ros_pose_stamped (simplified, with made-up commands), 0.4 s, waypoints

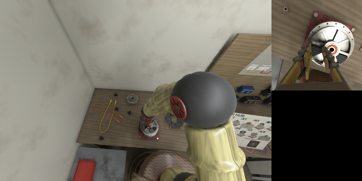R 306 238 121, -1 -1 -100, 63 -78 0, 27. Base. Camera 42 220 973, 53 20 -82, 35 -94 0
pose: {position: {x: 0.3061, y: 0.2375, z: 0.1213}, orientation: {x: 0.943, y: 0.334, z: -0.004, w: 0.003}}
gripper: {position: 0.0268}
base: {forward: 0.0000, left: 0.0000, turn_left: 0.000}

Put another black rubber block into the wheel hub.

pose: {position: {x: 0.3064, y: 0.2372, z: 0.1212}, orientation: {x: 0.944, y: 0.330, z: -0.003, w: 0.003}}
gripper: {position: 0.0418}
base: {forward: 0.0005, left: 0.0008, turn_left: 0.000}
